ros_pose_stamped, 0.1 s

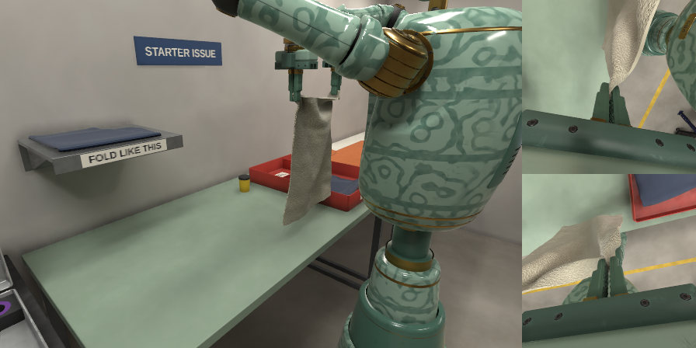R 321 -94 484, 0 0 -100, 0 -100 0, 5. L 323 131 479, 0 0 -100, -100 -1 0, 3. Base. Camera -193 850 554, 63 -70 -32, -75 -67 -1
right_pose: {position: {x: 0.3208, y: -0.0936, z: 0.4836}, orientation: {x: -1.000, y: -0.001, z: -0.002, w: 0.002}}
right_gripper: {position: 0.0054}
left_pose: {position: {x: 0.3227, y: 0.1310, z: 0.4790}, orientation: {x: 0.709, y: -0.705, z: -0.002, w: 0.000}}
left_gripper: {position: 0.0029}
base: {forward: 0.0000, left: 0.0000, turn_left: 0.000}

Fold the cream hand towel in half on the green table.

right_pose: {position: {x: 0.3199, y: -0.0940, z: 0.4732}, orientation: {x: -1.000, y: -0.001, z: -0.002, w: 0.002}}
right_gripper: {position: 0.0069}
left_pose: {position: {x: 0.3218, y: 0.1317, z: 0.4686}, orientation: {x: 0.709, y: -0.706, z: -0.002, w: 0.000}}
left_gripper: {position: 0.0007}
